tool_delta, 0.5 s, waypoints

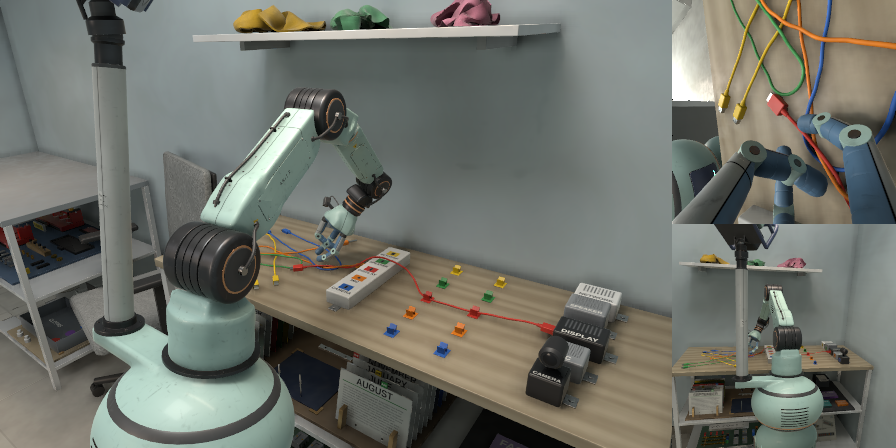R -71 568 1208, -64 77 -8, 76 64 8, 36, tips 0 28 102, 21 12 147, -21 12 147. Base. Camera 622, -1 37 93, 100 3 0

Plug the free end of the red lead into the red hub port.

R498489530498503504501t500500500i501500499m500500500 B500500500
